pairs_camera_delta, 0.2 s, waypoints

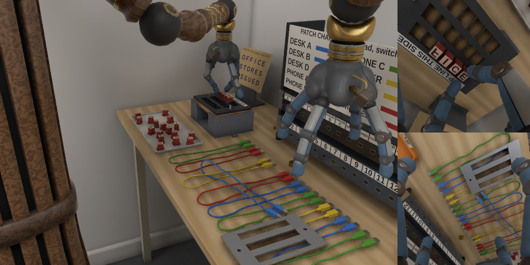R 259 32 727, 0 91 42, -69 -31 66, 195, tips 0 -110 179, 109 0 179, 0 109 179, -109 0 179. L 88 -169 1395, -1 92 40, -92 15 -37, 21, tips 0 21 179, 143 0 160, 0 -20 179, -145 0 158. Camera 550, 0 -91 -42

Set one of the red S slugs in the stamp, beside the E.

R: rotation rx=+0.0 ry=+0.0 rz=-0.1 thumb thumb_x=+0 thumb_y=+0 thumb_z=+0 middle middle_x=+0 middle_y=+0 middle_z=+0 | L: position x=-21 y=-16 z=-15 rotation rx=+0.8 ry=-1.2 rz=-1.7 grip=+1 thumb thumb_x=+0 thumb_y=+0 thumb_z=+0 index index_x=+3 index_y=+0 index_z=-3 ring ring_x=+0 ring_y=+0 ring_z=+0
